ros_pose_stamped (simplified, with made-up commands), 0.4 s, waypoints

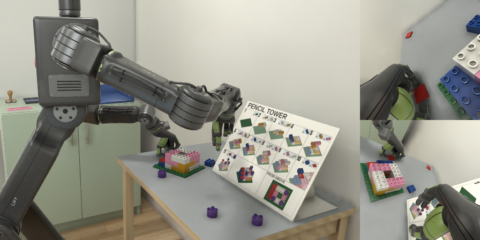R 500 -19 140, 0 0 -100, 27 96 0, 43, tips 15 18 124, 24 76 125, 6 76 125, -10 40 66, -22 39 60. L 386 268 -3, 0 0 -100, -87 -49 0, 26, tips 17 -18 107, 16 -76 107, 6 -43 74, -10 -40 66, -22 -39 60. Base. Camera 68 -1175 549, 24 94 -26, 97 -24 3
right_pose: {position: {x: 0.4999, y: -0.0194, z: 0.1400}, orientation: {x: -0.135, y: -0.991, z: -0.002, w: 0.000}}
right_gripper: {position: 0.0430}
right_thumb: {thumb_x: 0.0148, thumb_y: 0.0179, thumb_z: 0.1242}
right_index: {index_x: 0.0240, index_y: 0.0757, index_z: 0.1250}
right_middle: {middle_x: 0.0065, middle_y: 0.0761, middle_z: 0.1254}
right_ring: {ring_x: -0.0095, ring_y: 0.0400, ring_z: 0.0657}
right_little: {little_x: -0.0215, little_y: 0.0387, little_z: 0.0597}
left_pose: {position: {x: 0.3860, y: 0.2675, z: -0.0032}, orientation: {x: 0.862, y: -0.507, z: 0.000, w: 0.000}}
left_gripper: {position: 0.0262}
left_thumb: {thumb_x: 0.0166, thumb_y: -0.0184, thumb_z: 0.1070}
left_index: {index_x: 0.0163, index_y: -0.0758, index_z: 0.1072}
left_middle: {middle_x: 0.0062, middle_y: -0.0433, middle_z: 0.0745}
left_ring: {ring_x: -0.0099, ring_y: -0.0404, ring_z: 0.0663}
left_little: {little_x: -0.0217, little_y: -0.0386, little_z: 0.0597}
base: {forward: 0.0000, left: 0.0000, turn_left: 0.000}

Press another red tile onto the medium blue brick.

right_gripper: {position: 0.0429}
right_thumb: {thumb_x: 0.0147, thumb_y: 0.0180, thumb_z: 0.1242}
right_index: {index_x: 0.0240, index_y: 0.0763, index_z: 0.1250}
right_middle: {middle_x: 0.0064, middle_y: 0.0760, middle_z: 0.1255}
right_ring: {ring_x: -0.0095, ring_y: 0.0400, ring_z: 0.0658}
right_little: {little_x: -0.0206, little_y: 0.0388, little_z: 0.0597}
left_pose: {position: {x: 0.3860, y: 0.2671, z: -0.0023}, orientation: {x: 0.862, y: -0.507, z: 0.000, w: 0.000}}
left_gripper: {position: 0.0242}
left_thumb: {thumb_x: 0.0168, thumb_y: -0.0208, thumb_z: 0.1068}
left_index: {index_x: 0.0168, index_y: -0.0728, index_z: 0.1080}
left_middle: {middle_x: 0.0062, middle_y: -0.0433, middle_z: 0.0746}
left_ring: {ring_x: -0.0100, ring_y: -0.0404, ring_z: 0.0665}
left_little: {little_x: -0.0215, little_y: -0.0386, little_z: 0.0597}
